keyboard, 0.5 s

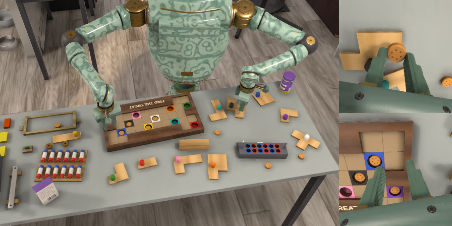R -256 1212 959, 0 100 -1, -90 0 -44, 31. L 359 1251 1113, 0 100 1, -38 1 -92, 26. Base. Camera 2195, 0 76 65, 100 -1 0

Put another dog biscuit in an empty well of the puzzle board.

R> a12 s4 L> a117 f1 s32 e4 x1
